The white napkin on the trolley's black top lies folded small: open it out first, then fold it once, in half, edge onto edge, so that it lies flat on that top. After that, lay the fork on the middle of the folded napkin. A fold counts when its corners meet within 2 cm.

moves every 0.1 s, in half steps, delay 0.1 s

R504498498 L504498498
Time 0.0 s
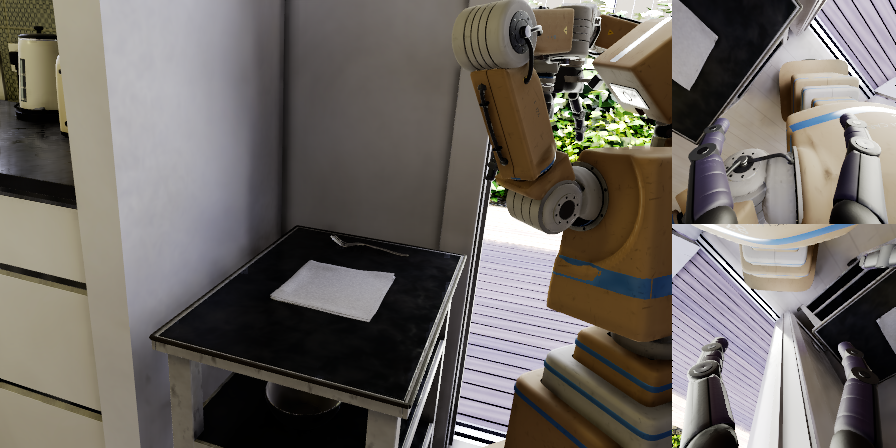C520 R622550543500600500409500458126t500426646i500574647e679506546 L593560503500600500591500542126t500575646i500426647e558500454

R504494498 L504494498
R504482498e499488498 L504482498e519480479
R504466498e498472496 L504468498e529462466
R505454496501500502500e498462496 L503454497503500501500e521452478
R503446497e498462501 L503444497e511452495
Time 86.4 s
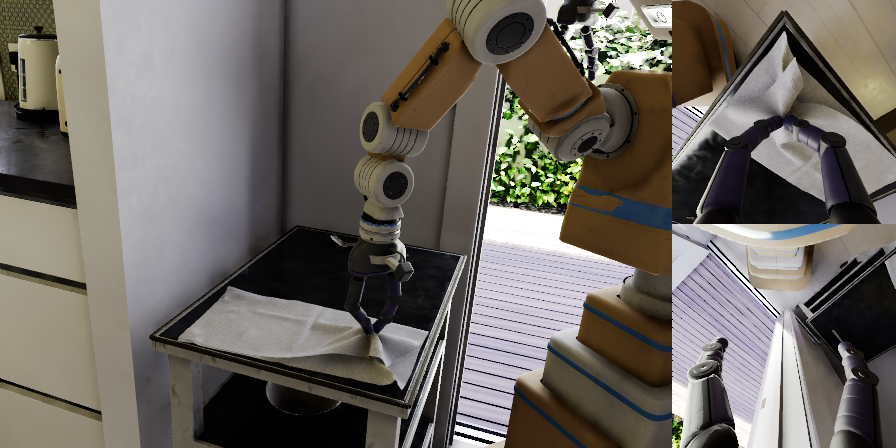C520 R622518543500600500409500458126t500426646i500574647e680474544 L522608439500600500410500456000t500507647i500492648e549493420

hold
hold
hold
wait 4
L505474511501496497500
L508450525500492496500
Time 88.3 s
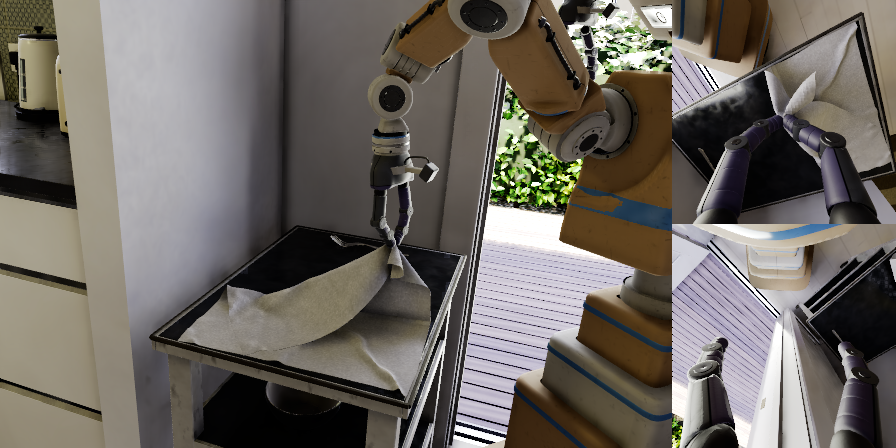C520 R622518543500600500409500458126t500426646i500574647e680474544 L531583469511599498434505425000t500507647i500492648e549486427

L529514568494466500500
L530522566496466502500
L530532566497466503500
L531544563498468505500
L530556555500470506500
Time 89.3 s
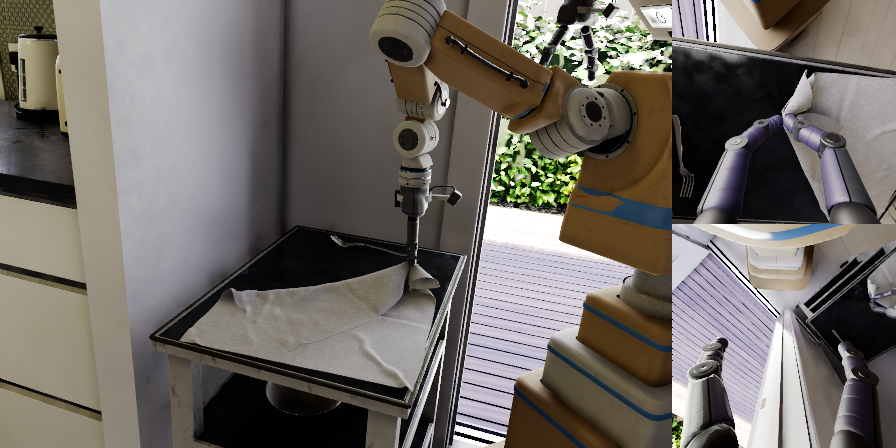C520 R622518543500600500409500458126t500426646i500574647e680474544 L545606499505600496485497401000t500507647i500493647e529498462

L513524514502490504500
L506506504
L502498499
hold
L502496499500500500500
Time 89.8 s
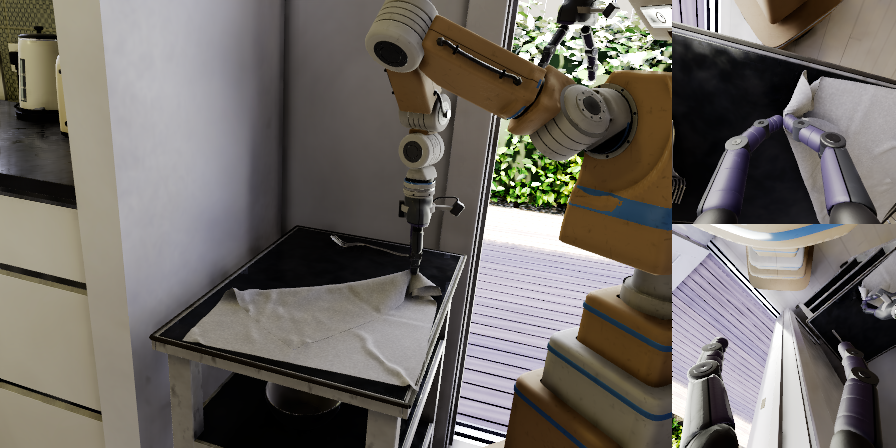C520 R622518543500600500409500458126t500426646i500574647e680474544 L546611502503600496492497400000t500507647i500493647e528500471

hold
hold
L502498499500498500500
L502504504500488500500
L501510508500478500500
L502514510499474503500
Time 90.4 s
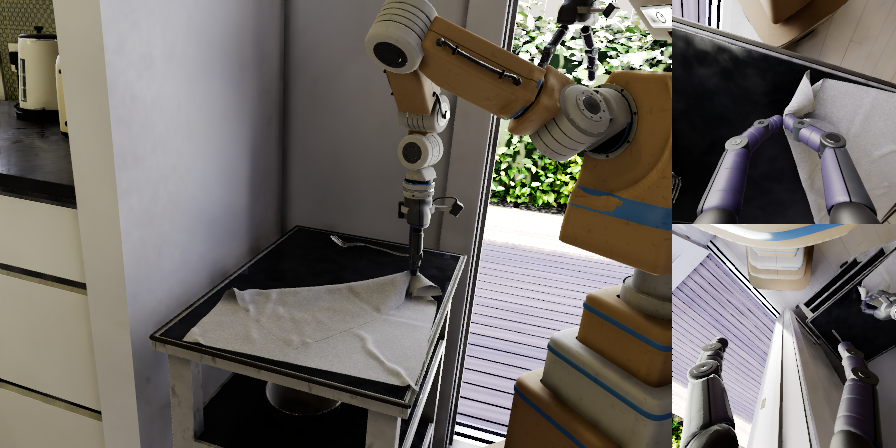C520 R622518543500600500409500458126t500426646i500574647e680474544 L546612502504600496497496400000t500507646i500493647e528501471

L502514510499474503500
L502514510500474500500
L502512510500476500500
L502506506500484500500
hold
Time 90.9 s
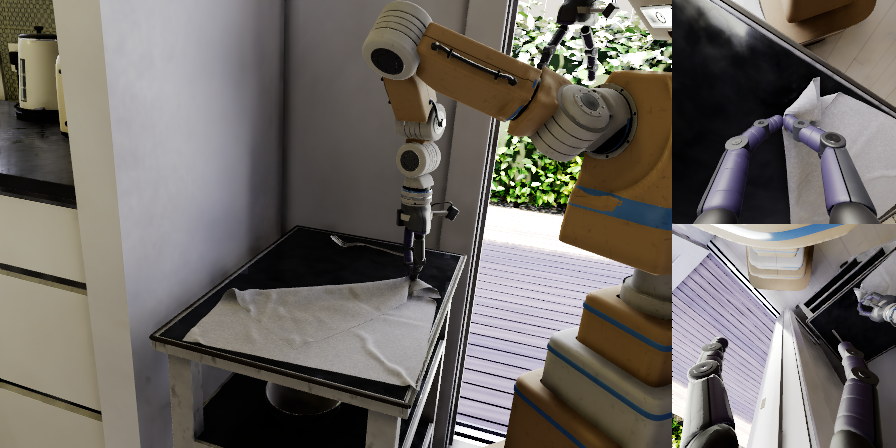C520 R622518543500600500409500458126t500426646i500574647e680474544 L546616505504600496520495402000t500507646i500493647e528504476

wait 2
Lt500489495i500517492
L502498499t500497497i500507495
Lt500506499i500496498
Lt500510499i500491499
Lt500510500i500490500
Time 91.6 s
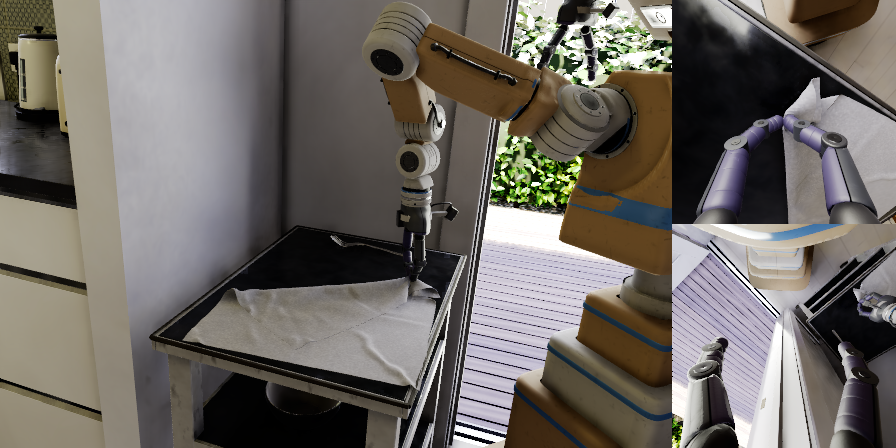C520 R622518543500600500409500458126t500426646i500574647e680474544 L546616505504600496521496402000t500508646i500493646e527504476

Lt500506501i500493501
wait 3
Lt500499500
hold
hold
L500468496501504502500
L493440488501508502500
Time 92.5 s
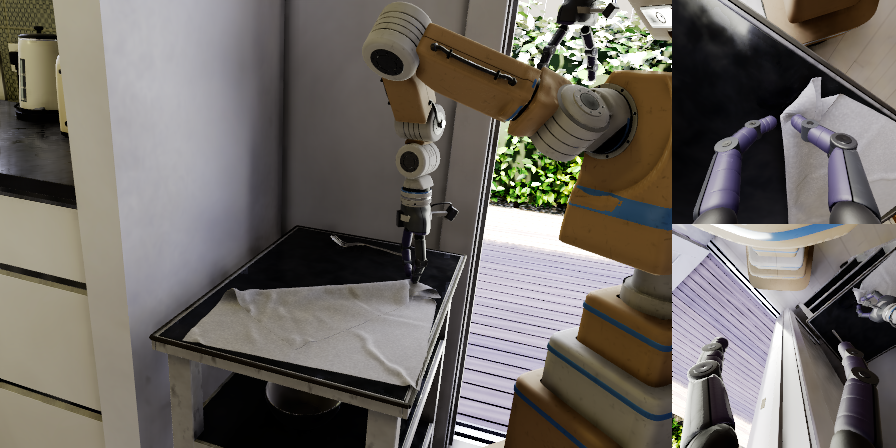C520 R622518543500600500409500458126t500426646i500574647e680474544 L546616505504600497521496402016t500516646i500484646e527504476

L476434469501510502500
L459446450501512502500
L443462433500514500500e506500396
L436478425500514500500e509512398
L433490420501514502500e515512407
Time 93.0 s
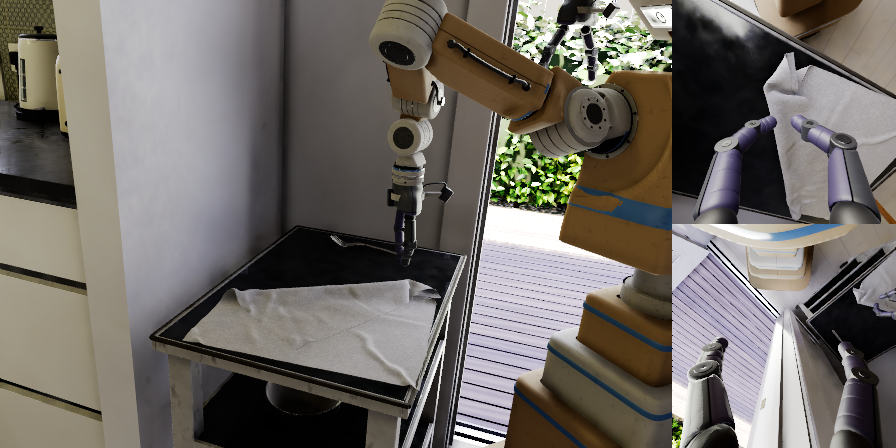C520 R622518543500600500409500458126t500426646i500574647e680474544 L538603496503600498512497401016t500516646i500484646e529499455

L433496418499514503500
L433500418499512503500
L431502418499510503500
L428506417500510504500
L430512421500510504500
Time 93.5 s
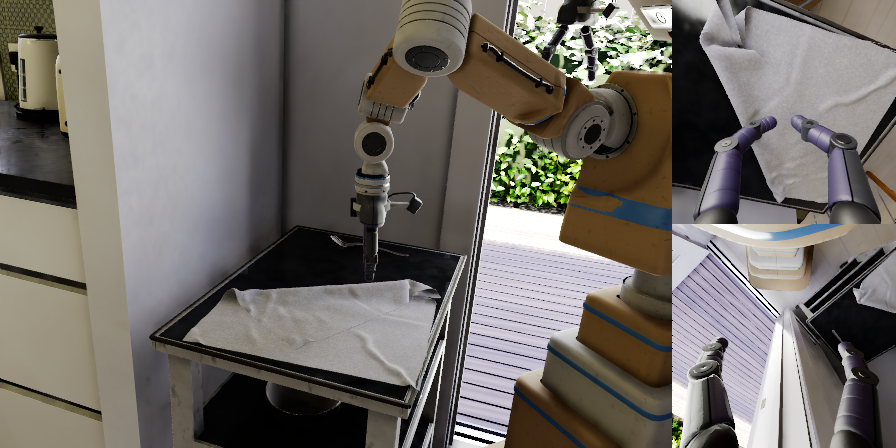C520 R622518543500600500409500458126t500426646i500574647e681474544 L520603475503600499500499400016t500516646i500484646e535499436

L429518424502510504500
L433524428501510502500
L435528434501510502500
L443528442500508504500
L450526449500508504500
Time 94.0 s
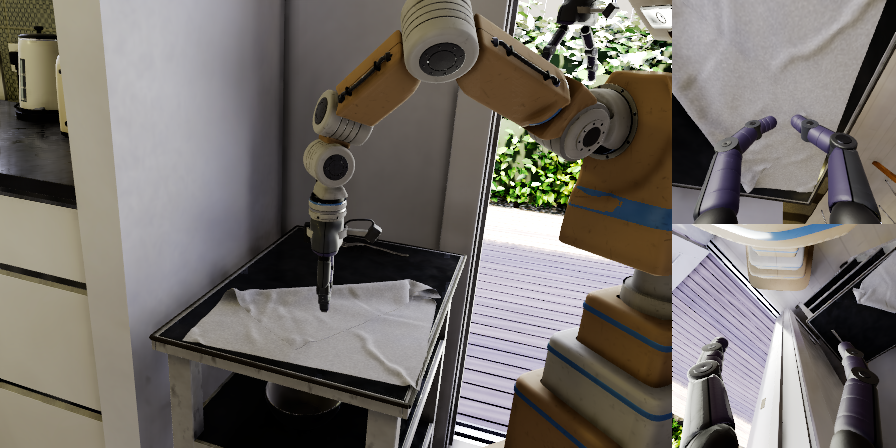C520 R622518543500600500409500458126t500426646i500574647e681474544 L501609456502600500491500400016t500516646i500484646e535501433

L458522457
L477512475501504502500
L493502490
hold
hold
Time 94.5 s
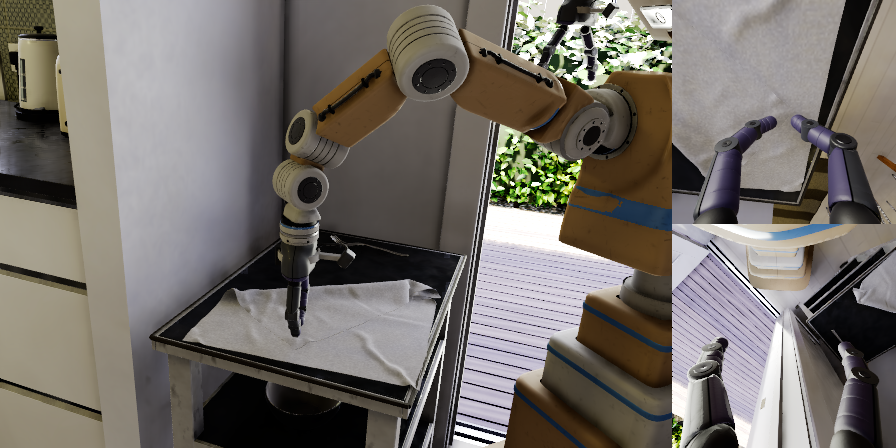C520 R622518543500600500409500458126t500426646i500574647e681474544 L492614447501600501486501401016t500516646i500484646e532506433

hold
hold
L503508492500498500500
L503518486500496500500
L503520488
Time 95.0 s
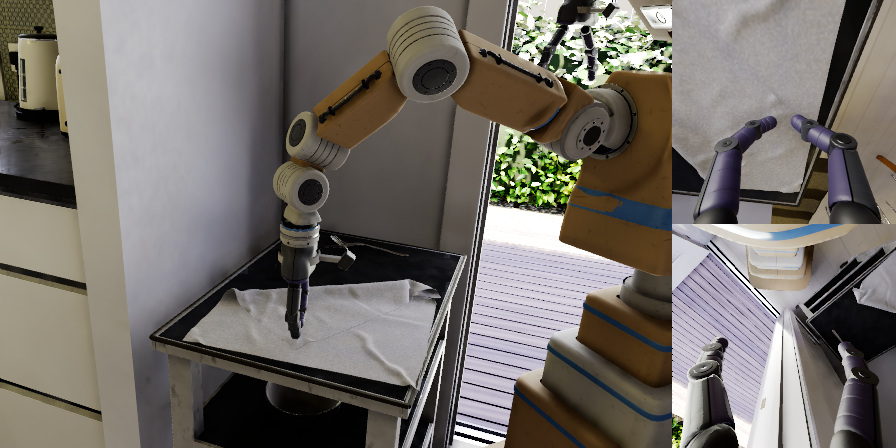C520 R622518543500600500409500458126t500426646i500574647e681474544 L492616446500600500487501401016t500516646i500484646e532507433

L503518492
L502516495
L503514497
L504508498
hold
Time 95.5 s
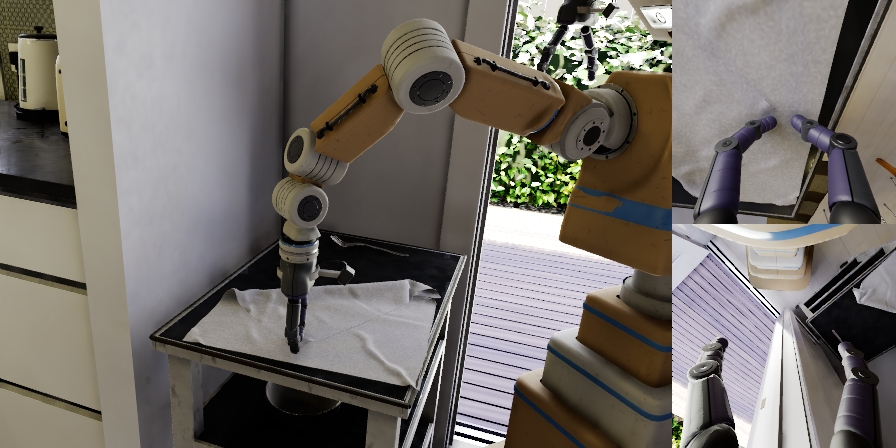C520 R622518543500600500409500458126t500426646i500574647e681474544 L492621445500600500488501401016t500516646i500484646e531510433

hold
Lt500495500i500504500
hold
Lt500495500i500504500
Lt500495500i500505500
Lt500495500
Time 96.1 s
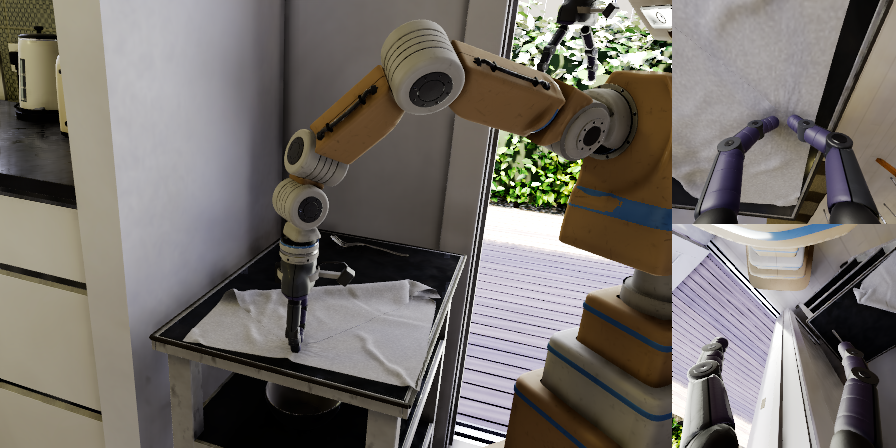C520 R622518543500600500409500458126t500426646i500574647e681474544 L492621445500600500488500401008t500512646i500487646e531511433

Lt500495500i500505500
Lt500495500i500505500
Lt500495500i500505500
Lt500495500i500505500
Li500505500
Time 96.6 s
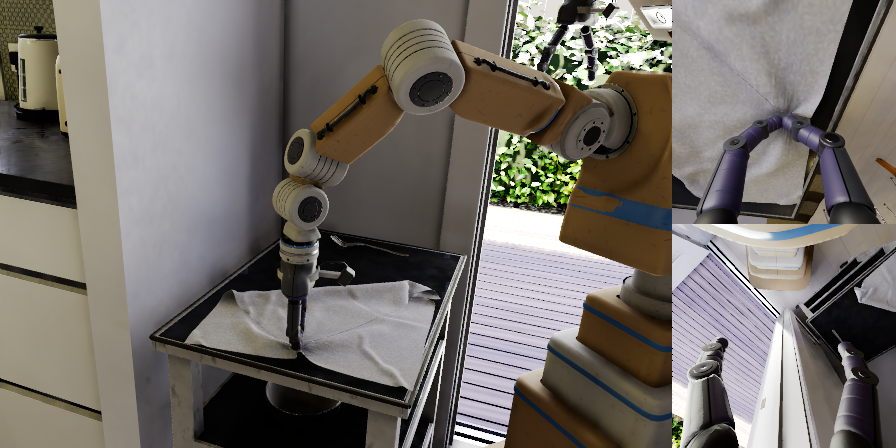C520 R622518543500600500409500458126t500426646i500574647e681474544 L492621445500600500488500401000t500505646i500492647e531510433

Lt500496499i500506499
Li500507499
Lt500494497i500507497
Lt500490495i500513494
Lt500485493i500519490
hold
Lt500486493
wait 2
L502484506
L500470511
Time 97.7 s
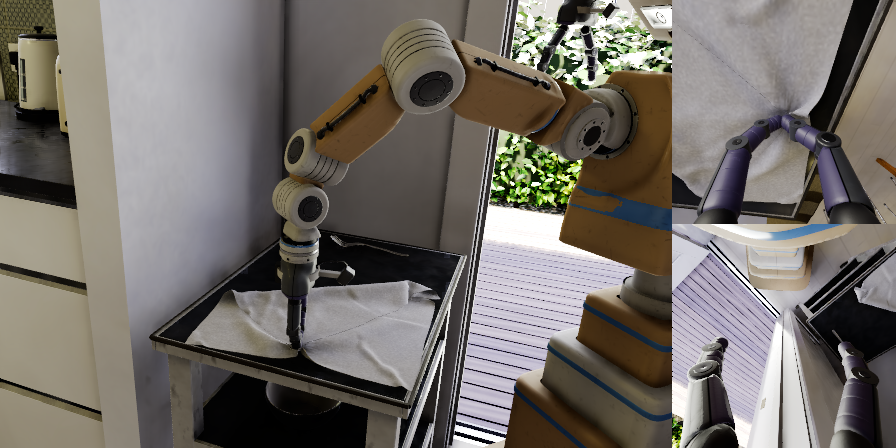C520 R622518543500600500409500458126t500426646i500574647e680474544 L492621445500600501488501401000t500503647i500493648e531510433

L499462513
L501464513
L500476506
L501490502t500501499i500503499
hold
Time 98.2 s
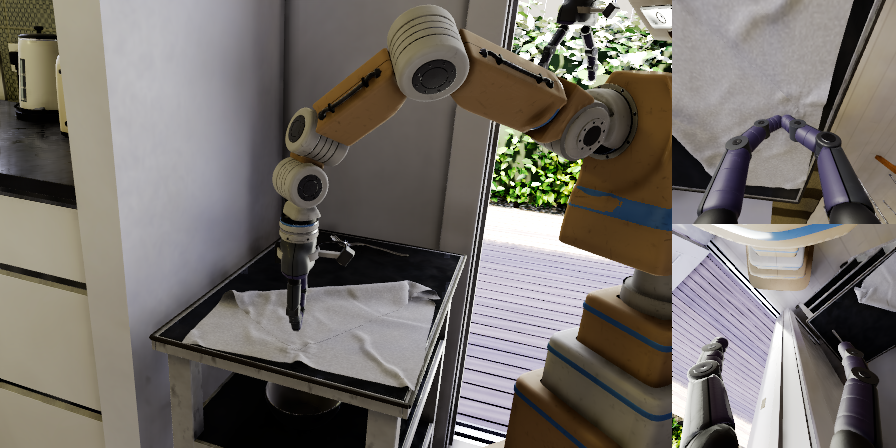C520 R622518543500600500409500458126t500426646i500574647e681474544 L491614448500600500488500401000t500503647i500493648e532506433

hold
Lt500493497i500512495
Lt500495498i500508497
Lt500496498i500506497
Lt500497499i500505498
hold
Lt500497498
Lt500497498
hold
Li500506497
hold
Lt500496498i500506497
Lt500496498
Lt500499498i500504498
Lt500505499i500497499
Lt500510500i500491500
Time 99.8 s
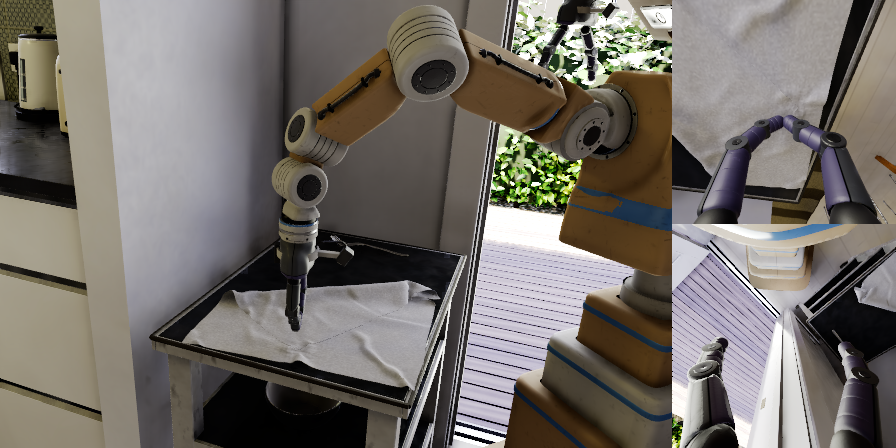C520 R622518543500600500409500458126t500426646i500574647e681474544 L491614448500600500488500401000t500507646i500494647e532506433

Lt500510500i500489500
Li500492501
Lt500503500i500496500
hold
hold
Lt500499500
Li500501500
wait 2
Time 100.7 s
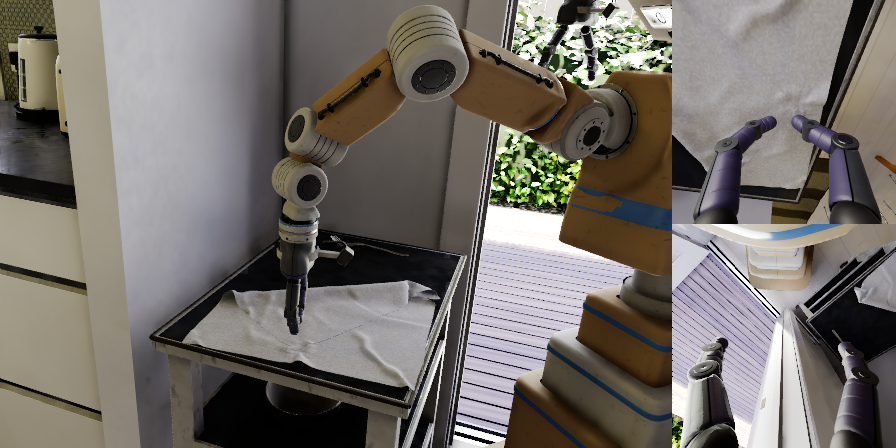C520 R622518543500600500409500458126t500426646i500574647e681474544 L491614448500600500488500401016t500517646i500484647e532506433

L506498498500484500500
L510502498500468500500
L510504498500462500500
L509502496500462500500
L509502496500462500500
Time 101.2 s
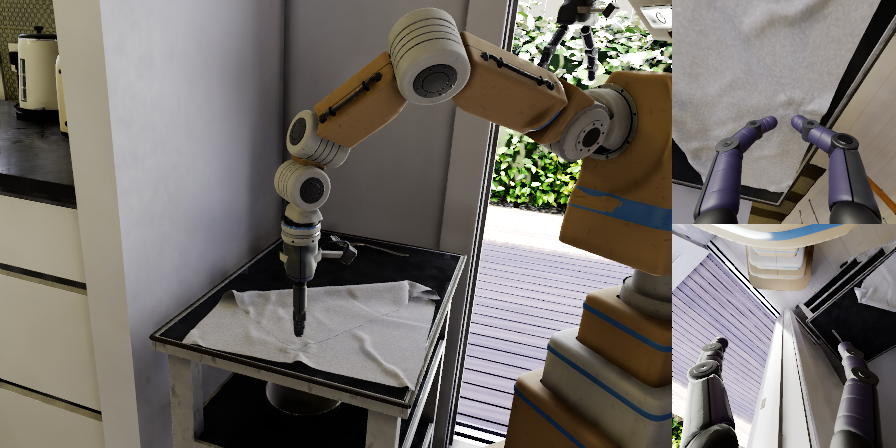C520 R622518543500600500409500458126t500426646i500574647e681474544 L492615448500600500510500400015t500516646i500485647e533507432

L510504498500462500500
L510504498500462500500
L509504496500464500500
L509502496500462500500
L509504496498464501500
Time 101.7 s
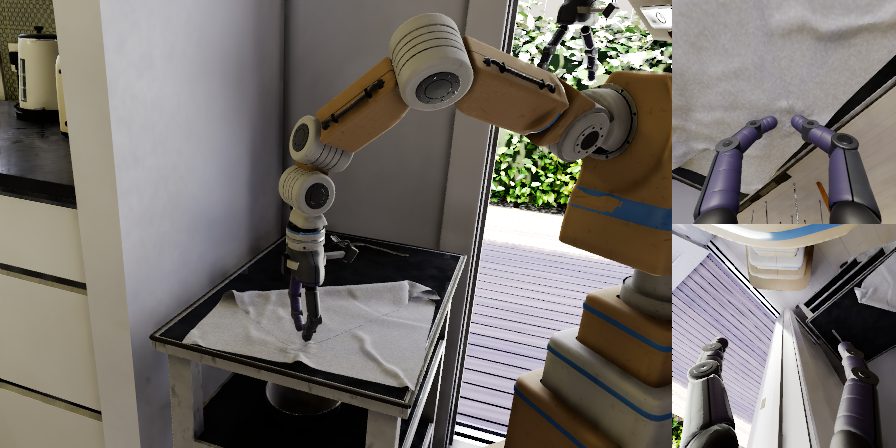C520 R622518543500600500409500458126t500426646i500574647e681474544 L494617447501600501543500410015t500516646i500485647e533509430

L507506497500468500500
L507510497500474500500
L506514498
L504518500
hold
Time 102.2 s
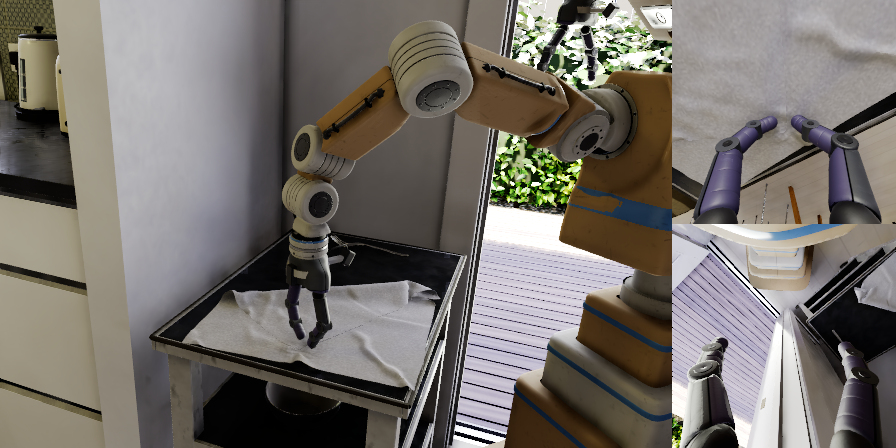C520 R622518543500600500409500458126t500426646i500574647e681474544 L495620446501600500562500421015t500516646i500485647e533511429

L502502499
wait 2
Lt500496501i500504501
hold
Lt500496500
Lt500495500i500505500
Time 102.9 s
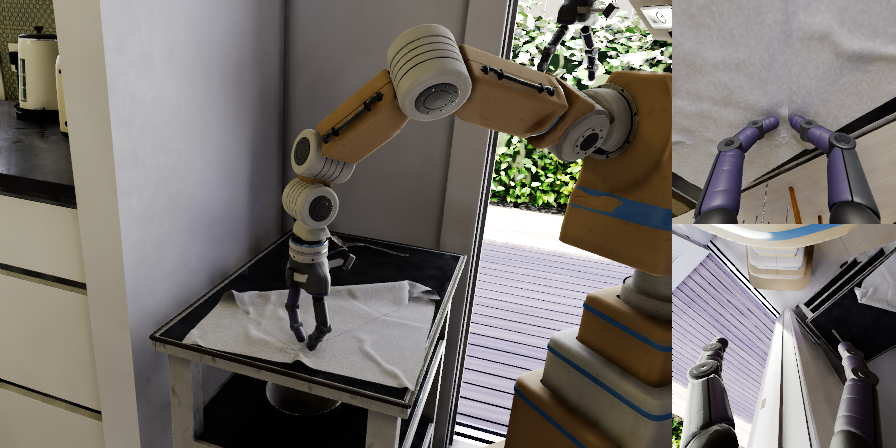C520 R622518543500600500409500458126t500426646i500574647e680474544 L495621447500600500562500421009t500514646i500488647e533512429

Lt500494500i500505500
Li500505500
Lt500495500i500505500
Lt500495500i500505500
L504500498t500494500i500506500
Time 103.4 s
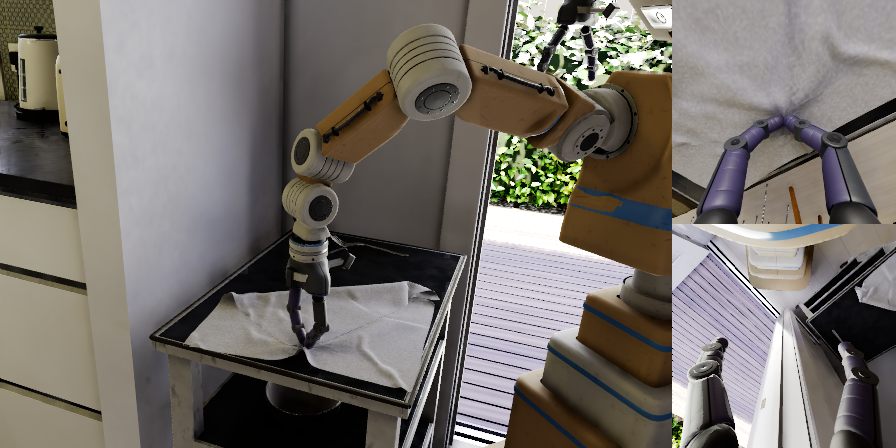C520 R622518543500600500409500458126t500426646i500574647e680474544 L495621447500600500562500421000t500508647i500492647e533512429

Lt500495498i500506498
Lt500490495i500514494
Lt500486493i500520490
Lt500486493i500519490
Lt500487494
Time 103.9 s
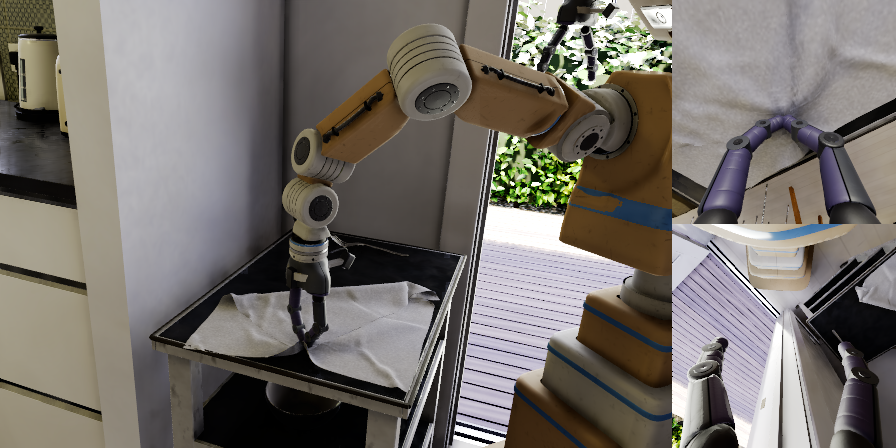C520 R622518543500600500409500458126t500426646i500574647e680474544 L495621447500600500562500421000t500505646i500495647e533512429

Li500519491
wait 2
L500484504
L498468512
L498458516
L500460515
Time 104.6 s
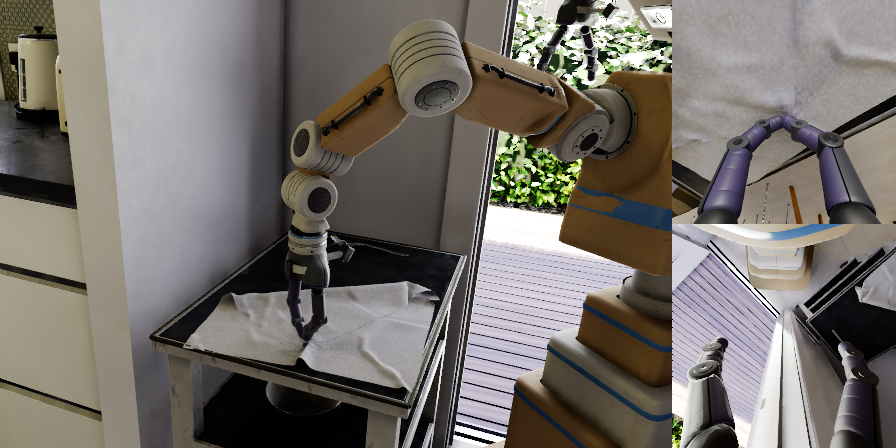C520 R622518543500600500409500458126t500426646i500574647e680474544 L495617448500600500562500421000t500505646i500494647e533511429

L501474508500498500500
hold
Lt500496498i500508497
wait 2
Lt500498499i500504498
Lt500498499
hold
Lt500498498
Lt500497498i500505498
hold
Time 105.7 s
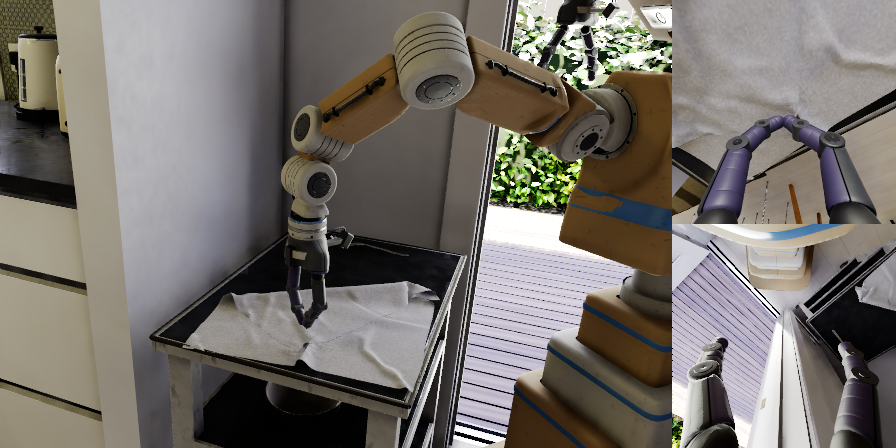C520 R622518543500600500409500458126t500426646i500574647e681474544 L495613450500600500562500422000t500507646i500493648e534508429

Lt500496498i500506497
L501496497500510500500t500498498i500504497
L498498496500524500500t500504500i500497499
L498500496501534502500t500511500i500489500
L500502496501536502500t500512500i500488500
L500500494500536500500
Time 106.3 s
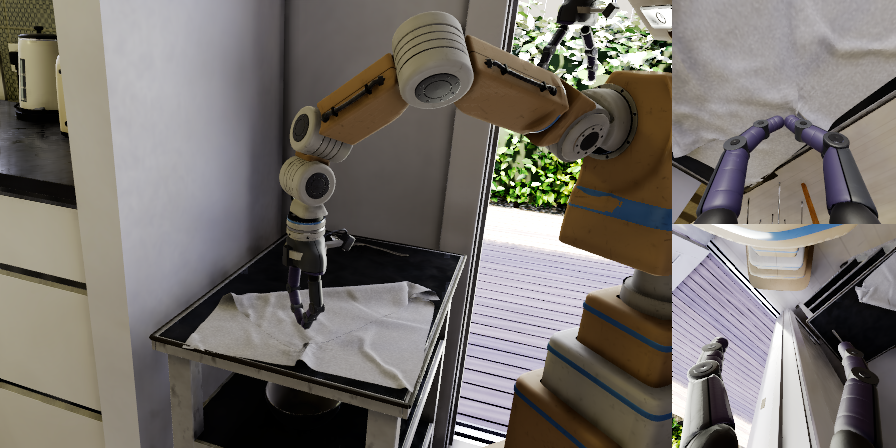C520 R622518543500600500409500458126t500426646i500574647e681474544 L494614449500600500550500413003t500510646i500491646e534508429

L498500494500536500500t500503500i500495500
L498500494500536500500
L498500494500536500500
L498500494500536500500i500501500
L500500496501534502500t500499500
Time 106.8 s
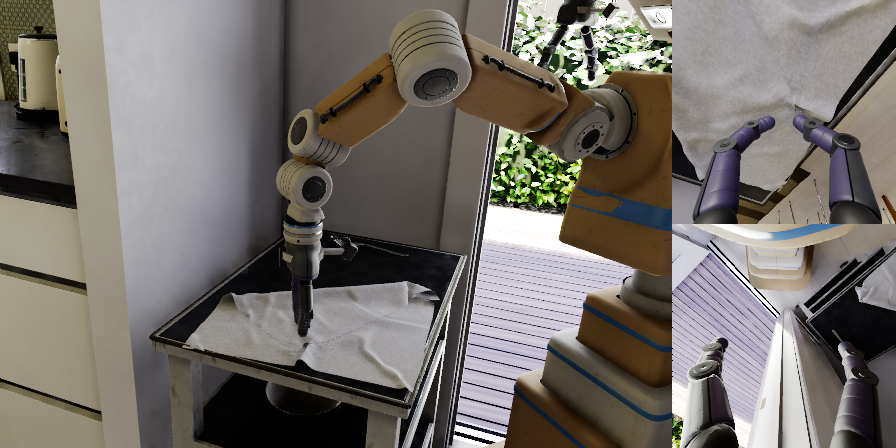C520 R622518543500600500409500458126t500426646i500574647e681474544 L493614448501600500519500402020t500518646i500482647e533508431

L500500496501526502500
L501498497500512500500
hold
hold
L502498499
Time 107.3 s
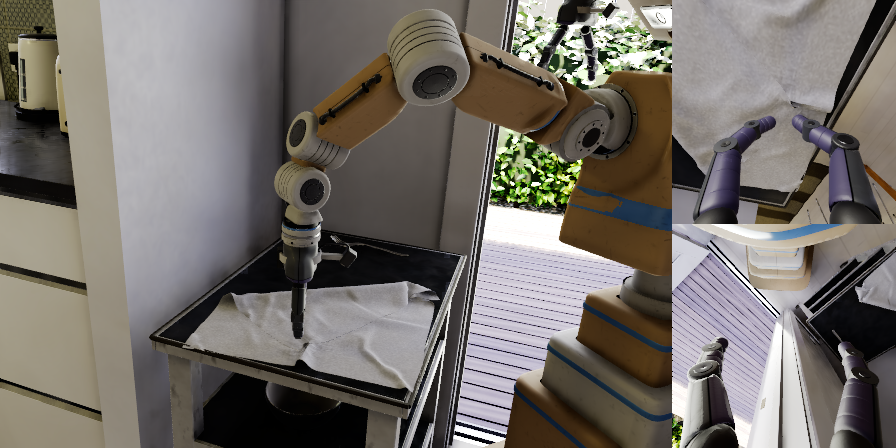C520 R622518543500600500409500458126t500426646i500574647e681474544 L492615448500600500500500400018t500517646i500483647e533508432

L500510500500492500500
L496524502500486500500
L497526499500488500500
L500520500
L502510499
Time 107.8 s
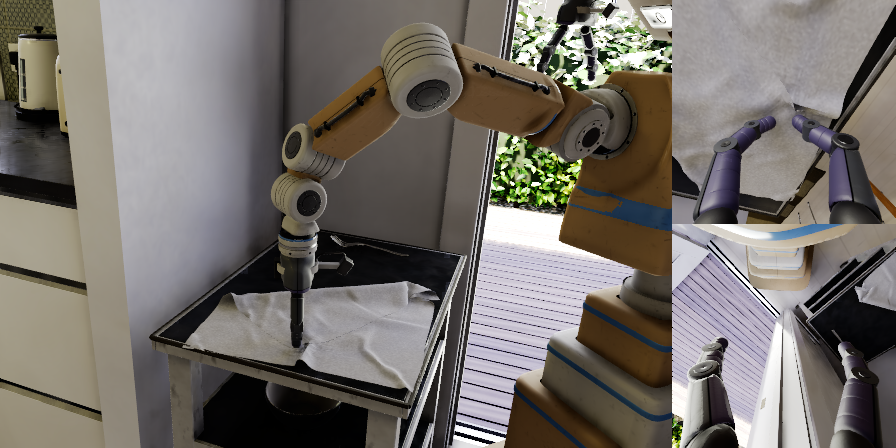C520 R622518543500600500409500458126t500426646i500574647e681474544 L491620448501600500508500400018t500517646i500483647e531512432

hold
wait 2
Lt500496500i500504500
hold
Lt500496500i500504500
Lt500496500i500504500
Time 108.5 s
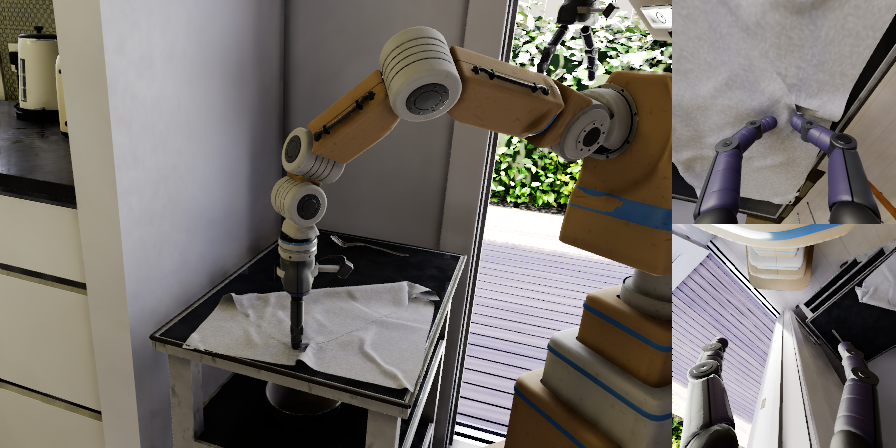C520 R622518543500600500409500458126t500426646i500574647e680474544 L491621448501600500508500400012t500514646i500485646e530513432

Lt500496500i500504500
Li500504500
Lt500496500i500504500
Li500504500
Lt500496500i500504500
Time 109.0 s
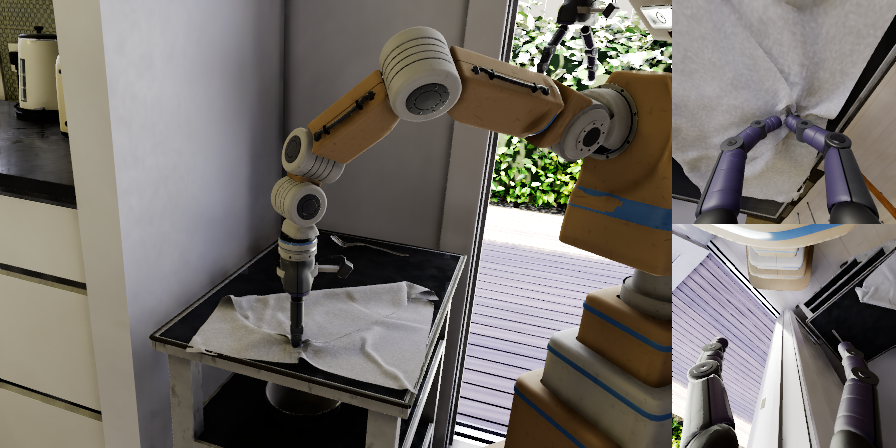C520 R622518543500600500409500458126t500426646i500574647e680474544 L491621448501600500508500400003t500509645i500490646e530513432

Lt500496500i500504500
Li500505500
Lt500495500
Lt500497499i500505498
Lt500492496i500512494
Lt500487494i500518491
Lt500487494i500519491
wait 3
L502490504
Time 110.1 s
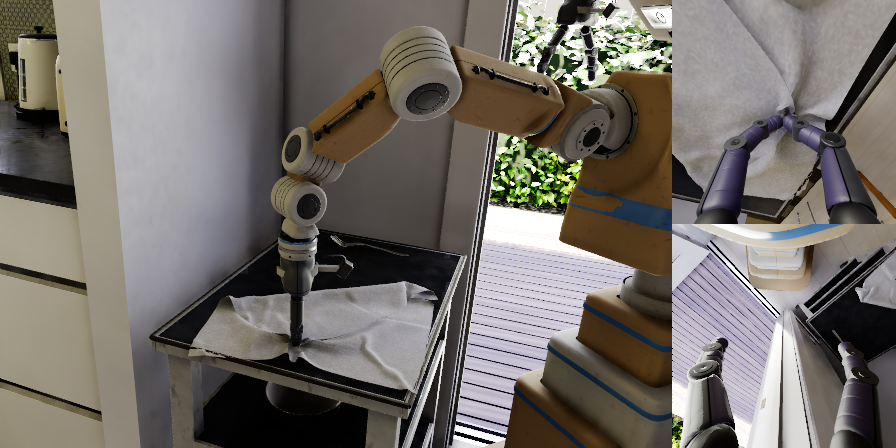C520 R622518543500600500409500458126t500426646i500574647e680474544 L491621448501600500508500400000t500506646i500492647e531513432

L502478510
L500472511
L501470513
L503470512e501484508
L500472511
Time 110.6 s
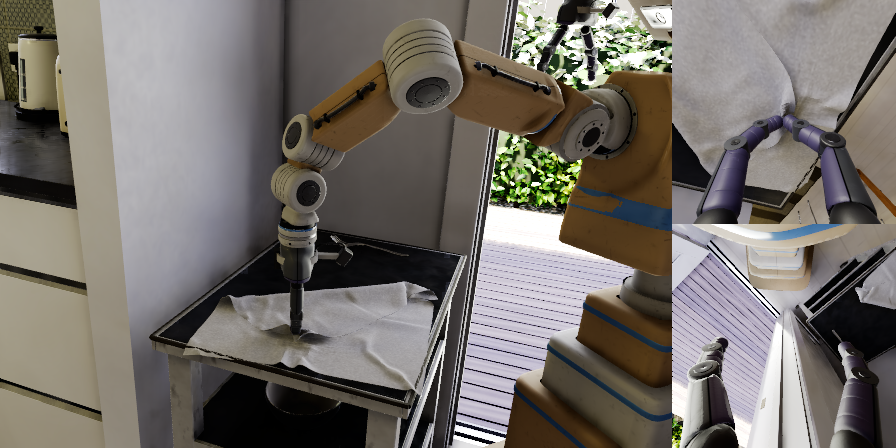C520 R622518543500600500409500458126t500426646i500574647e681474544 L491616451501600500508500400000t500506646i500492647e531510433

L500482506
hold
hold
hold
L499474513
L495450530
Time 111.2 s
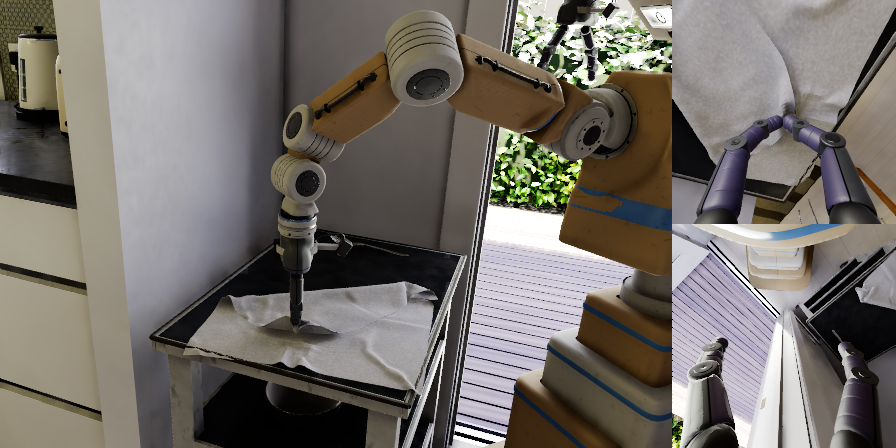C520 R622518543500600500409500458126t500426646i500574647e681474544 L491613452501600500508500400000t500506646i500492647e531508434

L495436539500498500500
L495432545500496500500
L490434554500496500500
L490438563501496502500
L489450572504496505500
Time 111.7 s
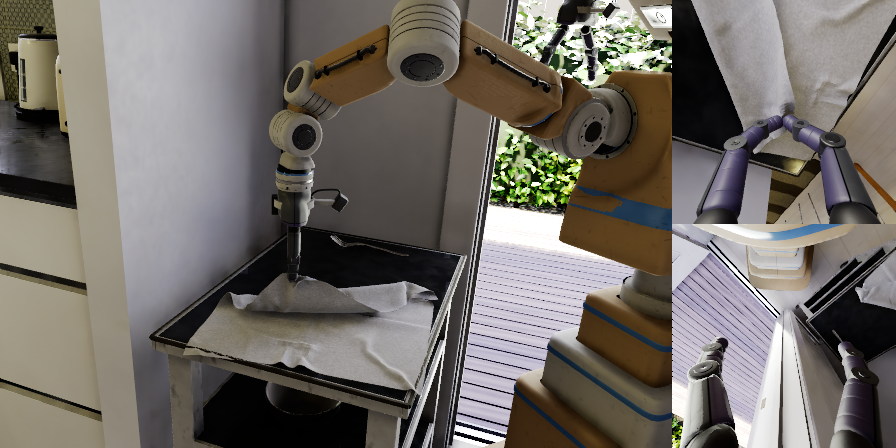C520 R622518543500600500409500458126t500426646i500574647e681474544 L488597465500600500510500401000t500506646i500492647e532502438

L487462577506496508500
L487472582507496512500
L485482582510496513500
L485488582510496513500
L486492584510496513500
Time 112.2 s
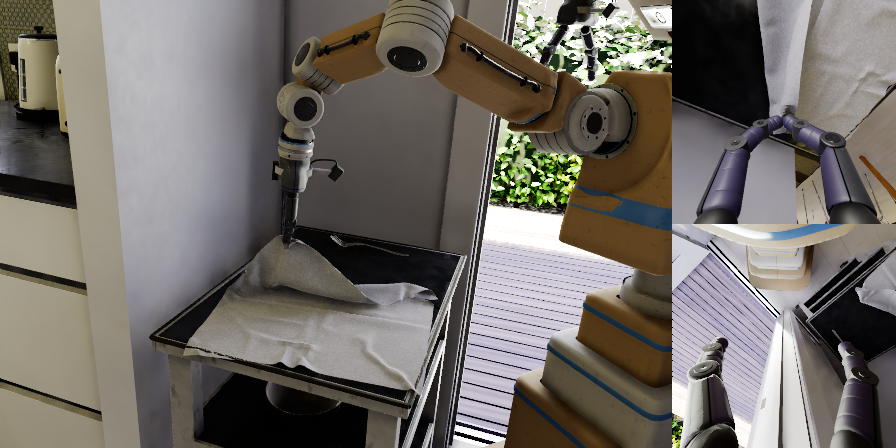C520 R622518543500600500409500458126t500426646i500574647e681474544 L483589486491599506514507401000t500506646i500492647e530500447

L486498586511496515500
L486504584511496515500
L486512584508496514500
L485518582507496512500
L486526580508498510500
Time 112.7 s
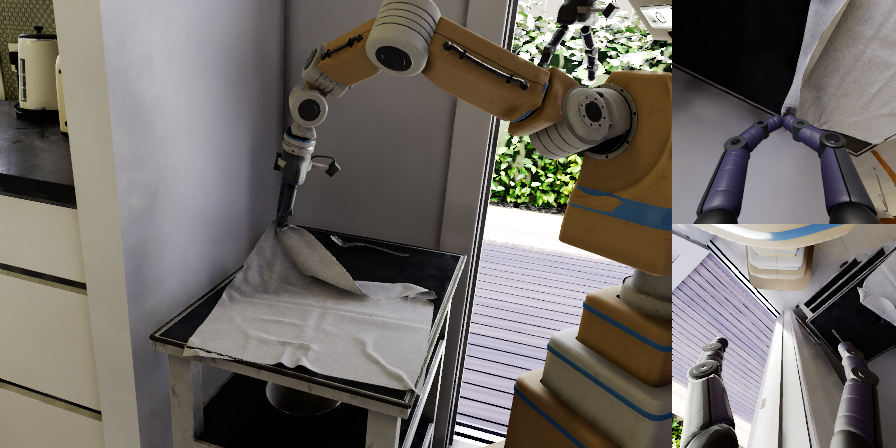C520 R622518543500600500409500458126t500426646i500574647e681474544 L479591509479597512516515403000t500506646i500492647e528501460

L486532575508498510500
L486544571506498508500
L488552564506498508500
L489554557506498508500
L491552550506498508500
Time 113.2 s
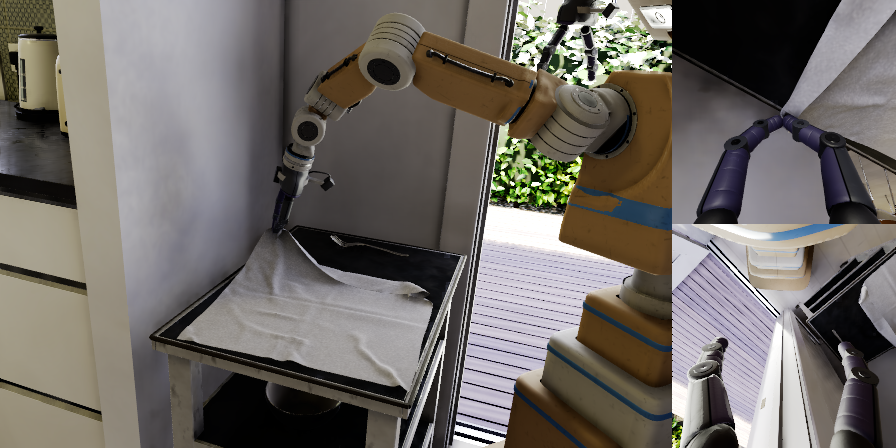C520 R622518543500600500409500458126t500426646i500574647e681474544 L475604529472595516517521404000t500506646i500492647e526508478

L491544541505500507500
L493538535505500507500
L498520520
hold
hold
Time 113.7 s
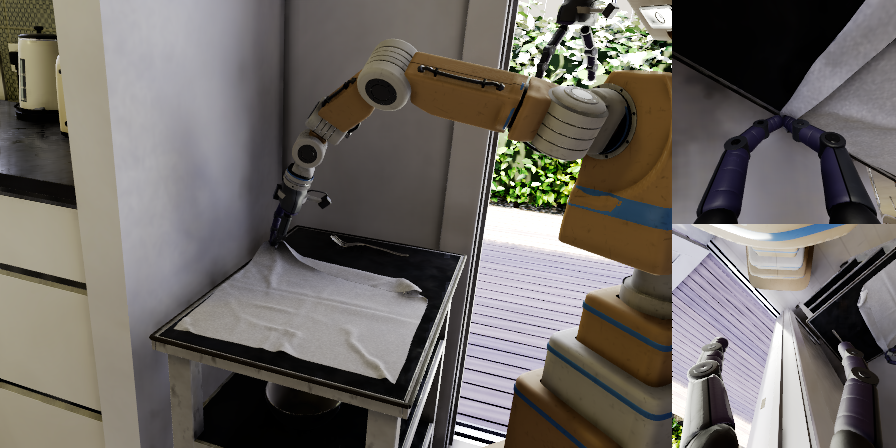C520 R622518543500600500409500458126t500426646i500574647e681474543 L473614538468593518517525405000t500506646i500492647e527518488

hold
hold
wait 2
L503494497
hold
hold
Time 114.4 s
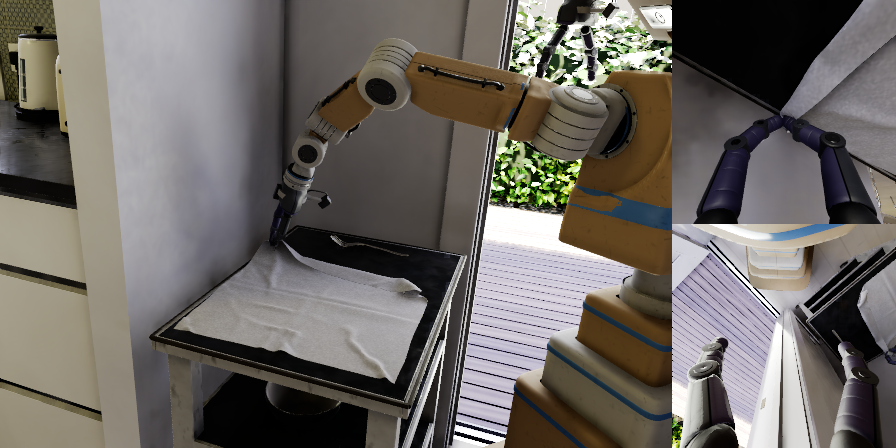C520 R622518543500600500409500458126t500426646i500574647e681474544 L473613538468593519517525405000t500506646i500492647e527517488

hold
L504500505501504502500
L507504512500510504500
L509506516498512505500
L508506514496512506500
L508506514496512506500e509508527
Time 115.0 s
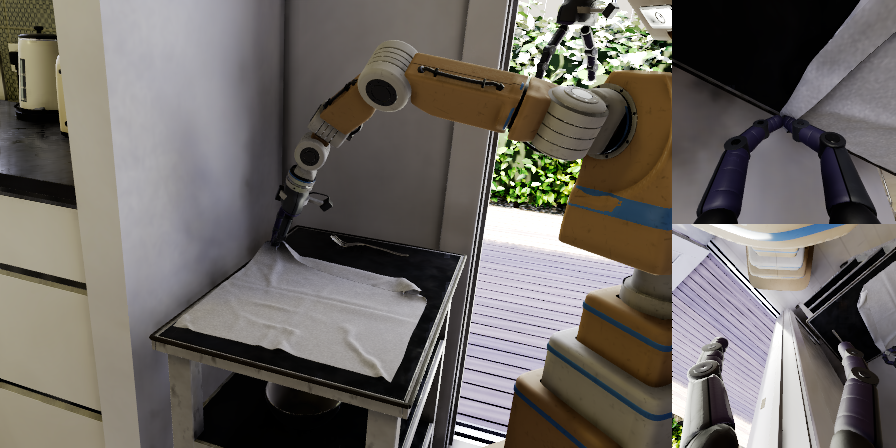C520 R622518543500600500409500458126t500426646i500574647e681474544 L473615540466592520510524404000t500506646i500492647e527518489

L507506512498510505500e512502528
L506500508e508502518
L503496503e502508510
L502496499
hold
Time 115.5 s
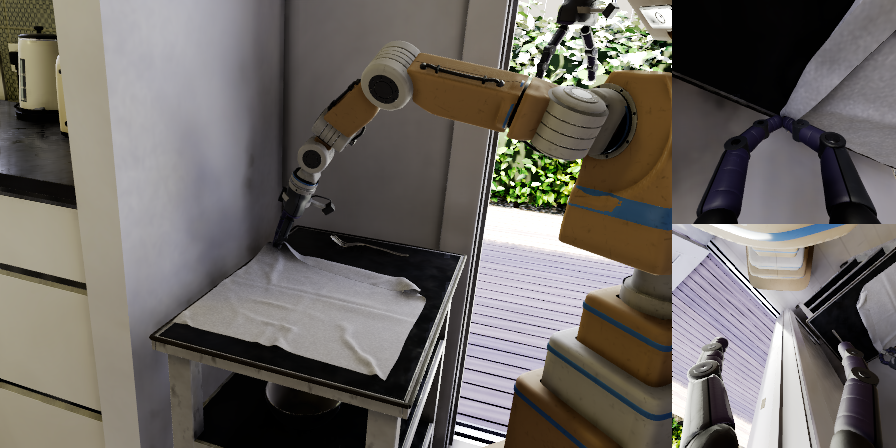C520 R622518543500600500409500458126t500426646i500574647e681474543 L474617543465591520504523403000t500506646i500492647e529518493

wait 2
Lt500493496i500512494
Lt500504499i500500498
Lt500511499i500491499
Lt500512500i500489500
Li500489501
Li500495501
